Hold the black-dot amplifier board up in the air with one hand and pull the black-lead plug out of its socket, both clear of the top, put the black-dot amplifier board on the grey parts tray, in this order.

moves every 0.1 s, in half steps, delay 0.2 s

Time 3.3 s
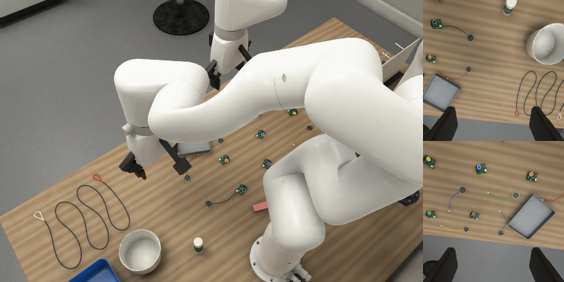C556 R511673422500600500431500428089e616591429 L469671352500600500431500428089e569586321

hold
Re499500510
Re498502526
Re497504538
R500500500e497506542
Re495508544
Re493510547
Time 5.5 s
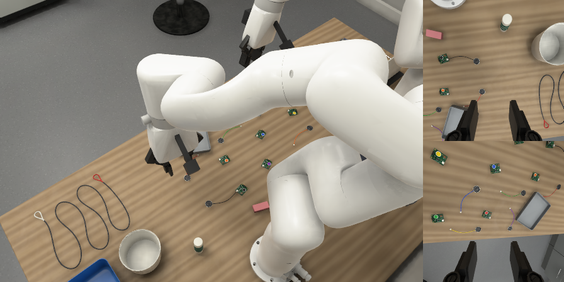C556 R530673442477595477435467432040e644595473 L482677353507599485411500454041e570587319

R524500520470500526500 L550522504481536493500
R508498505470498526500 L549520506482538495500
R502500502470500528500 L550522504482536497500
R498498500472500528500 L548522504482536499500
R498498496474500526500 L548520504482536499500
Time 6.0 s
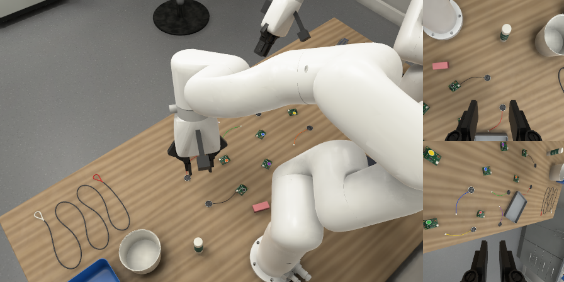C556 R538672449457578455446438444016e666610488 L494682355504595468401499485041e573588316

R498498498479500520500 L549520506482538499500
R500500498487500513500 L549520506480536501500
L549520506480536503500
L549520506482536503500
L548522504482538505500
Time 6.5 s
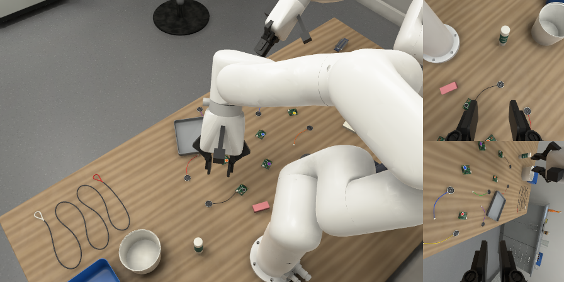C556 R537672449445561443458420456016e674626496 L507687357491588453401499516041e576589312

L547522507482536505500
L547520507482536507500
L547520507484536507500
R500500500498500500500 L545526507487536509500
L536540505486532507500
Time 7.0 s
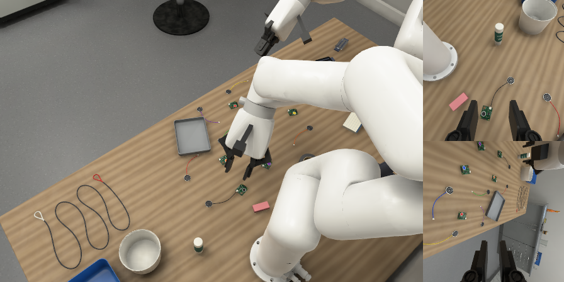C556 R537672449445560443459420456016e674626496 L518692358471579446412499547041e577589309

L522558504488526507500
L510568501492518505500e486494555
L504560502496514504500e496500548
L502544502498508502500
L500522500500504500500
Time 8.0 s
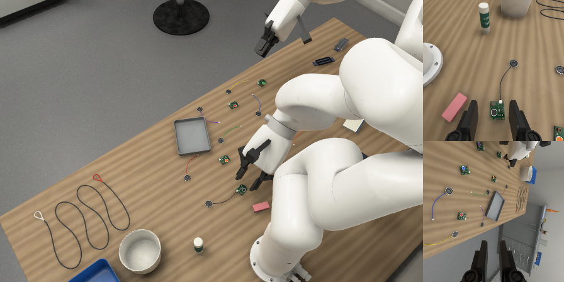C556 R537672449445560442459420457016e674627496 L525709359452571448427500568042e575589319

L492532505500498500500
L496534504
L498526502
L498518502
hold
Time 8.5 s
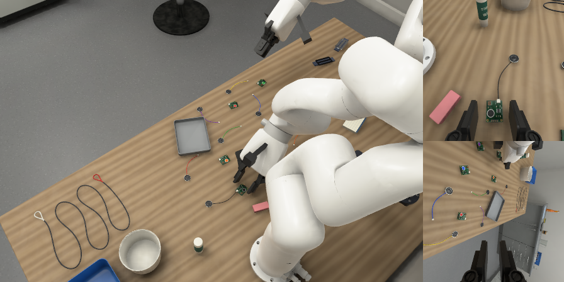C556 R537672449445560442459420457016e674627496 L524715360452570447426500567041e577591325

hold
hold
L500500500500500500460
L500500500500500500460
L500500500500500500460
L500500500500500500460
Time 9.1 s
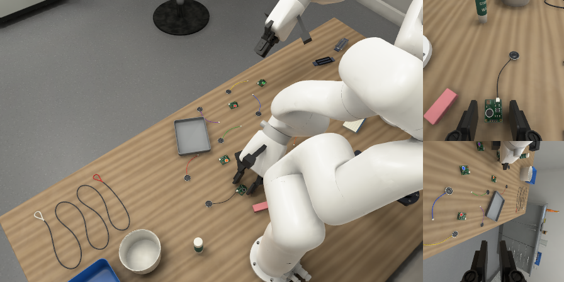C556 R537672449445560442459420457016e674627496 L524717360452571447426500567041e579593327

hold
hold
hold
hold
hold
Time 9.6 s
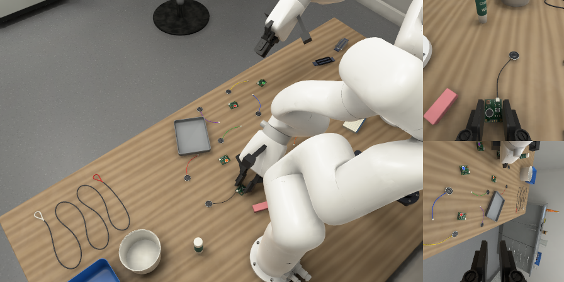C556 R537672449445560442459420457016e674627496 L524717360452570447426500567024e579593327

hold
R499502490 L500488500
R498502478 L500472500500496498500
R499504456 L500454500500488494500
R500504446 L500440500495480492500e456474479
R499506436 L500430502495472490500
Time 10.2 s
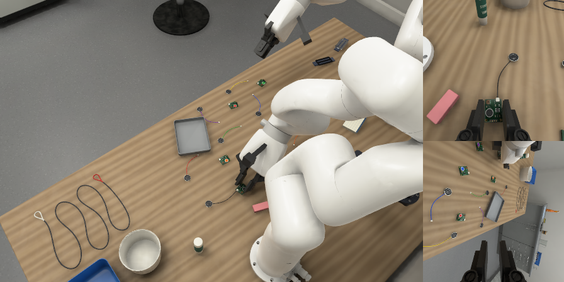C556 R537672446445560442459420457016e672626496 L524713360454571447425501566024e575590324

R499506438 L502430502493466488500
R499506434 L502432502493462486500
R499504434 L502434502491462485500
R499504434 L498446504493464484500
R499504434 L496460506495462484500
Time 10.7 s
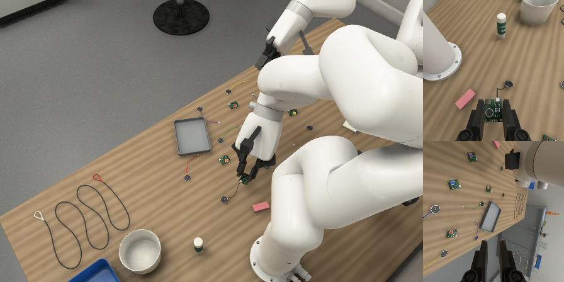C556 R537674432445560442458420457016e667620495 L524698361474573437413509548024e568586321

R499506436 L497476508497462484500
R499506436 L497484510497462484500
R499506436 L497488512499464484500
R499506436 L495488512499464484500
R499506434 L495490512499464484500
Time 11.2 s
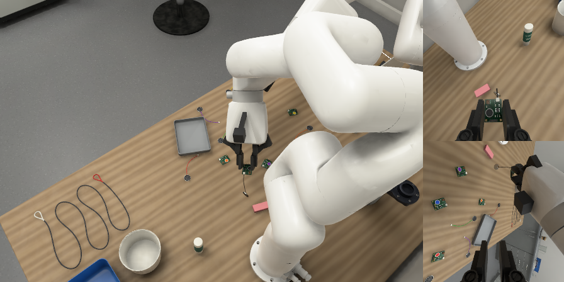C556 R537675416445560442458420457016e657611490 L523689362505572431404523518024e557584326

R499506434 L495490512499464482500
R499504436 L495490512501464484500
R499506436 L495490512503464484500
R497506436 L497492510503464484500e485504519
R499504434 L497492510505464486500
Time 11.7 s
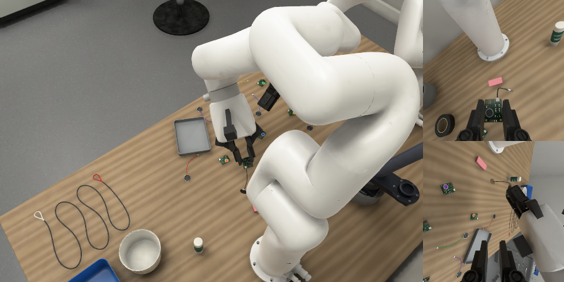C556 R537676399445560442458420457016e645601480 L522687365535569437408536488024e551584333

R499504436 L497492508505462486500
R499504436 L497492510505464484500
R497504436 L497494510505464484500
R497506436 L495492512505464486500
R494512440 L495492510505464486500
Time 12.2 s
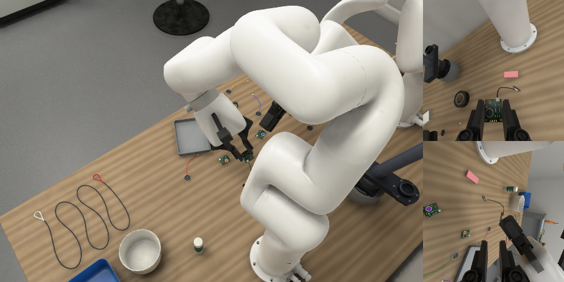C556 R537678383445560442458420457016e633593465 L521685368561565455421549462024e547585337

R486516449 L497492510505466486500e478500502
R475524460 L498494506503472488500
R467530466 L498496506503480492500
R470528476 L498498504502490496500
R479520486
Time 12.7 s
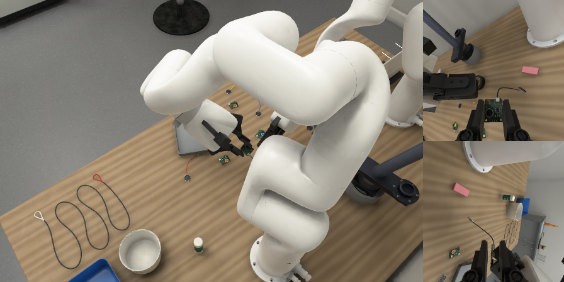C556 R534681369445560442459420457016e623591452 L520683371579558478441559444024e543585338

R490512495
R498506498
hold
hold
R500500500
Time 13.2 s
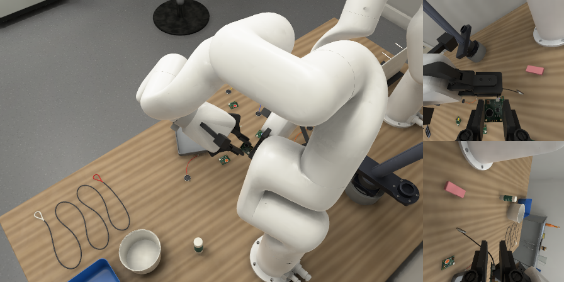C556 R530685365445560442459420457016e616594448 L520682371580556482445560442024e542586338

hold
hold
hold
hold
hold
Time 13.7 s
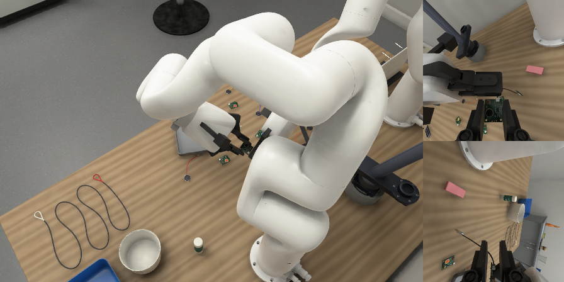C556 R530685365445560442459420457016e616594448 L520682371580556481445560442024e542586339

R498500502500500500492
R498498502
R496498504500498500500
hold
hold
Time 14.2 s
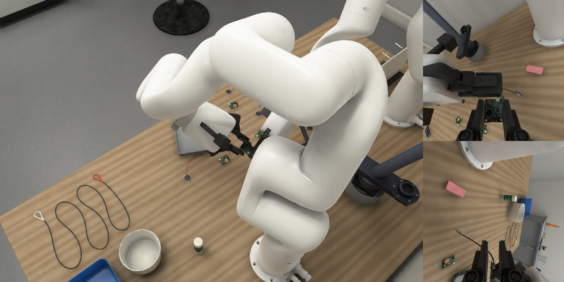C556 R529685366445560442459420457008e616594449 L520682371580556481445560442024e542586338

R498500500
R496500504
R494500504
R496500504
R496500502
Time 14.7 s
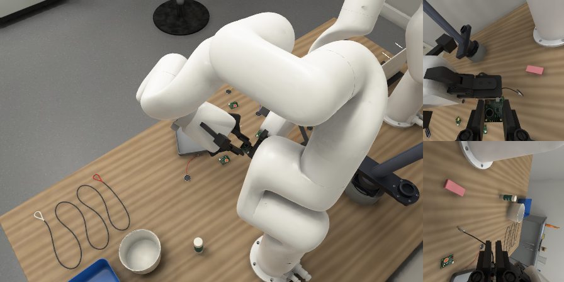C556 R529685366445560442459420456005e616595450 L520682371580556481445560442024e542586338

hold
R498500502
R498500502500502500495
hold
R500500502500500500500
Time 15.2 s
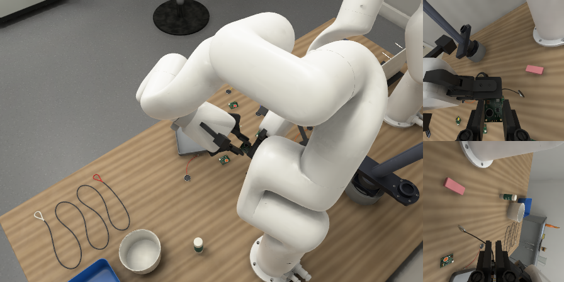C556 R528685366445560442459420456005e616595450 L520682371580557482444560442024e542586338

hold
hold
hold
hold
hold
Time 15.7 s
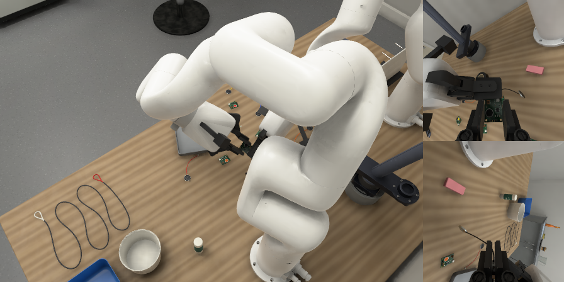C556 R528685367445560442459420456002e616595450 L520682371580557482445560442024e542586338

hold
R502500498
R508500493502498502500
R511500489502496502500e500500502
R511500487502494502500e500502504
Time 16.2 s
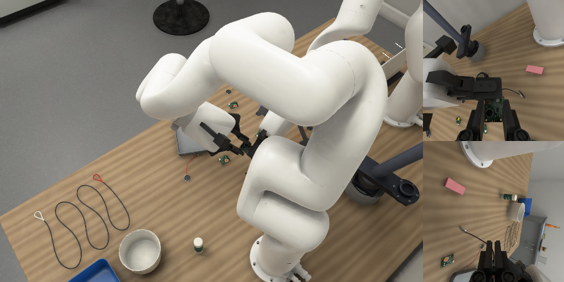C556 R528685366445560442459420457002e616595450 L520682371580556482445560442024e542586339

R511500485
R513498485500494500500
hold
hold
hold
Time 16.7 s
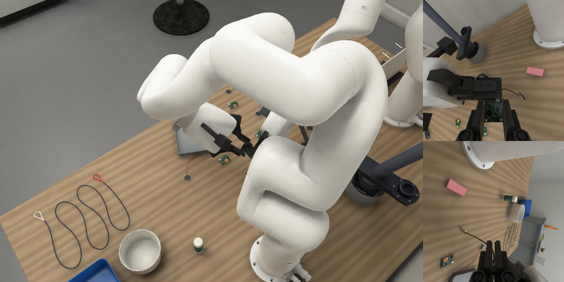C556 R529685366445560442461420455002e616595450 L521683371581556481445560442024e542586339

hold
R509500485500496500500
hold
hold
R511500485
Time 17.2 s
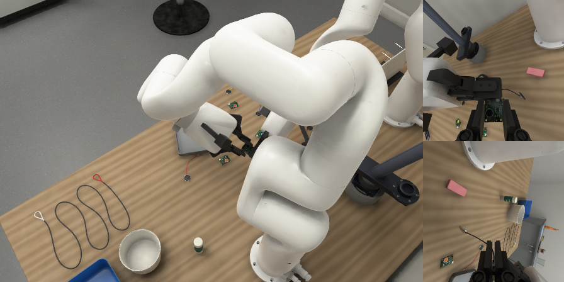C556 R529685366446560441461420454002e616595450 L521683370581555481445560442024e542586339

hold
hold
hold
hold
hold
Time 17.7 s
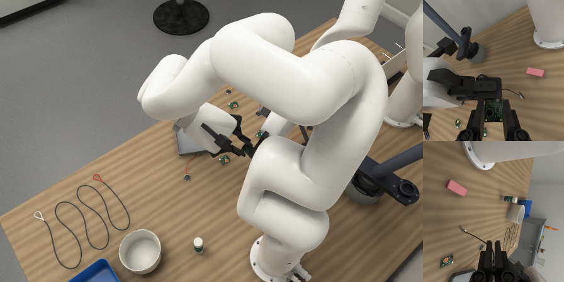C556 R529685366446560442461420454002e616595450 L521683370581556480445560442024e542586339

hold
hold
hold
hold
hold
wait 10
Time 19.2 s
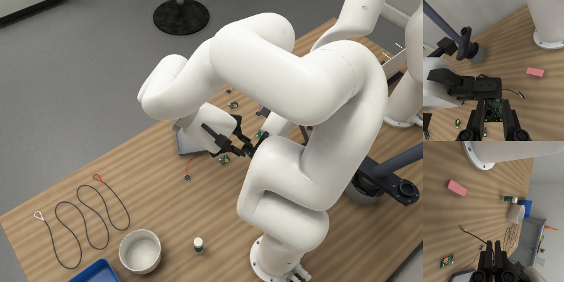C556 R529685366446560442461420454002e616595450 L521683370581555480445560442024e542586339

hold
hold
hold
hold
hold
hold
hold
R511500487500496500500
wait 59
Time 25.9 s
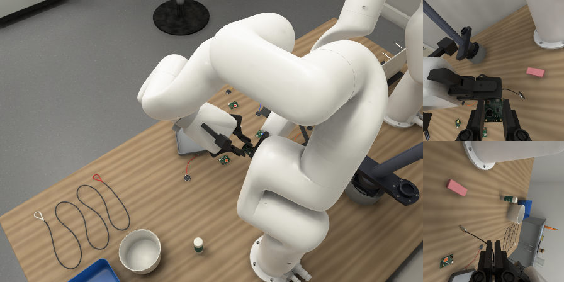C556 R529685366445560442461420454002e616595450 L521683370581555481445560442024e542586339

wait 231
R511498487
hold
hold
hold
hold
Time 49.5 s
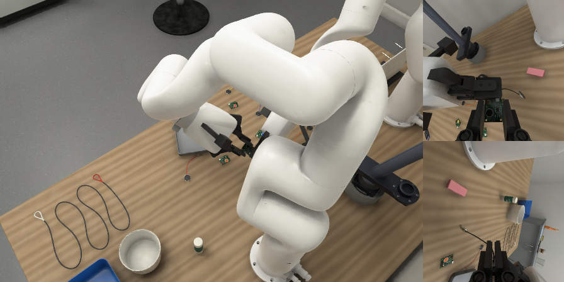C556 R530685366446560442461420454002e616595450 L521683370581555481445560442024e542586339

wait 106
R511500485
hold
hold
hold
hold
hold
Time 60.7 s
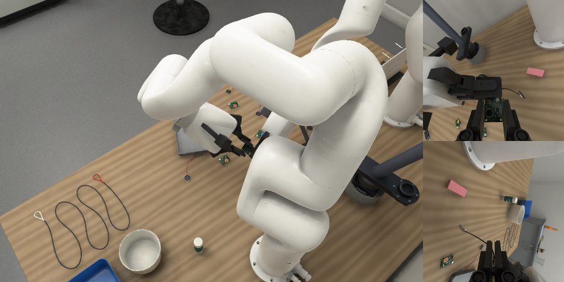C556 R530685365445560442461420454002e616595450 L521683370581555480445560442024e542586339

hold
hold
hold
hold
hold
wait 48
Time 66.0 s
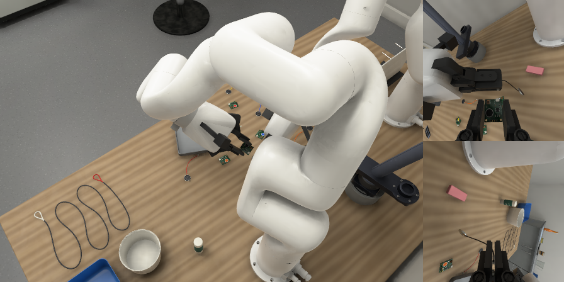C556 R531685363447560441462420453002e616595450 L520682371580556481445560442024e542586339

hold
hold
hold
hold
hold
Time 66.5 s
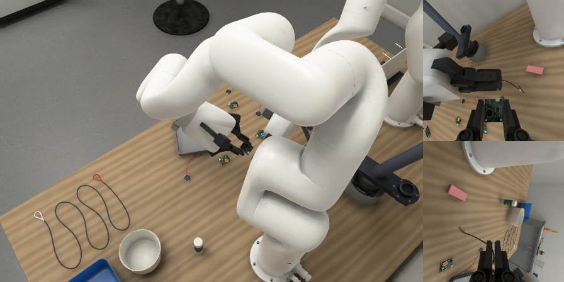C556 R531685364447560441462420454002e616595450 L520682371580556481445560442024e542586338

hold
L498500502
R506504500504502498500 L485502515496504504500
R510512497508506493500 L468502532493506511500
R510528493511512485500 L448504556489512517500
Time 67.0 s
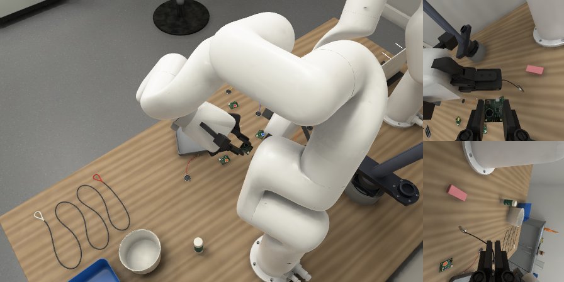C556 R531685364447560441461420454002e616595450 L520683371580557481444560442024e542586339

R504544494515516481500 L431506569486514521500e498552586
R498556500516516479500 L422508582484516525500e489562589
R494562504519514481500 L422510578484514525500e482564580
R493566513521510480500 L427520576482516527500e481570574
R493566517520506478500 L437536565480516528500e483572567
